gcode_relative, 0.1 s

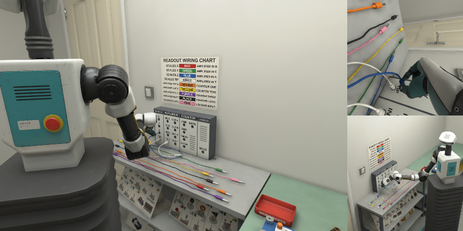R 623 -344 100, 45 -51 -73, 74 67 0, 2, tips 15 35 124, 16 58 126, 7 45 63, -10 43 56, -22 41 51. Base. Camera -669 -258 595, 95 -17 -28, -18 -98 -2

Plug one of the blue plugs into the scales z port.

G91 G1 X1.6 Y-1.8 Z-0.4 A0.0 B0.0 C0.0 S0.0
